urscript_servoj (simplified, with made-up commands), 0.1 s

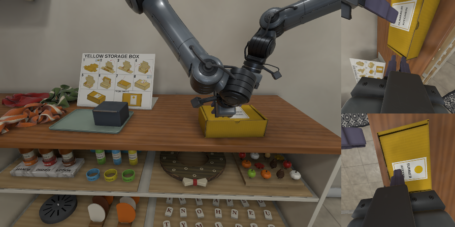R joints 57 29 -94 87 -57 -17 47, 415 -76 129, -3 24 -97, 100 4 -2, 0. L joints 59 3 -145 99 33 -94 23, 341 21 136, 80 4 -60, -60 -3 -80, 14. Torso joints 697. Base. Camera -250 154 383, 91 4 -41, 4 -100 -1
right: servoj([1.0034, 0.5020, -1.6385, 1.5164, -0.9904, -0.2964, 0.8261])
right: rq_move(255)
left: servoj([1.0256, 0.0598, -2.5356, 1.7198, 0.5847, -1.6365, 0.4057])
left: rq_move(216)
set_torso([0.697])
set_base([0.000, 0.000, 0.0000])

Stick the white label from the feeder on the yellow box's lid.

right: servoj([1.0077, 0.5196, -1.6352, 1.5281, -0.9951, -0.2914, 0.8221])
right: rq_move(146)
left: servoj([1.0329, 0.0586, -2.5342, 1.7327, 0.5845, -1.6456, 0.4052])
left: rq_move(108)
